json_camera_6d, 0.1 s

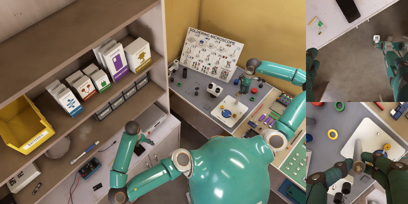R 566 -79 1386, 8 54 84, -11 84 -53, 10, tips 0 -13 145, 12 14 146, -12 14 146. L -75 250 1217, 9 54 83, 98 -21 3, 126, tips 0 75 145, 12 -74 147, -12 -74 147. Base. Camera 1350, -9 -54 -84
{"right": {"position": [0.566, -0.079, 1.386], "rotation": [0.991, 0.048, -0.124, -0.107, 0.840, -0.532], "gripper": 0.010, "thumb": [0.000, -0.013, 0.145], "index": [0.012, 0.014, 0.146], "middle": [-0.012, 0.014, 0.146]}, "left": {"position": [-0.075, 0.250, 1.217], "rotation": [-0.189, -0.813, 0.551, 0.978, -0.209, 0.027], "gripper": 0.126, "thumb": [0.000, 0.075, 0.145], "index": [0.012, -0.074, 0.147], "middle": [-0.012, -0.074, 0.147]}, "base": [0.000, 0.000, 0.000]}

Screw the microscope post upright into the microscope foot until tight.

{"right": {"position": [0.569, -0.078, 1.384], "rotation": [0.820, 0.442, -0.365, -0.568, 0.714, -0.410], "gripper": 0.001, "thumb": [0.000, 0.014, 0.129], "index": [0.012, -0.006, 0.137], "middle": [-0.012, -0.007, 0.136]}, "left": {"position": [-0.074, 0.250, 1.216], "rotation": [-0.189, -0.813, 0.550, 0.978, -0.209, 0.027], "gripper": 0.126, "thumb": [0.000, 0.075, 0.145], "index": [0.012, -0.074, 0.147], "middle": [-0.012, -0.074, 0.147]}, "base": [0.000, 0.000, 0.000]}
